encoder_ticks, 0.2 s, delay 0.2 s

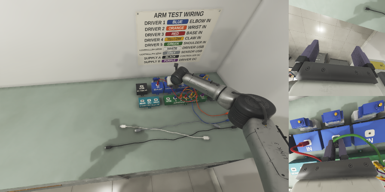R joints 80 32 -93 60 69 -55 39, 746 -292 903, 48 -3 -88, -6 -100 0, 13. L joints 159 76 -126 128 121 -106 52, 312 366 1219, 0 0 -100, 0 -100 0, 94. Torso joints 329. Base. Head -10 52. Camera 235 -13 1471, 61 -11 -79, -17 -98 0
2953,2415,985,2728,2830,1427,2493,13,3854,2913,618,3508,3430,845,2638,94,329,0,0,2048,1935,2639

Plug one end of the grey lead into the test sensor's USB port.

2960,2427,986,2751,2831,1411,2502,22,3854,2914,618,3510,3430,845,2639,94,329,0,0,2048,1936,2639
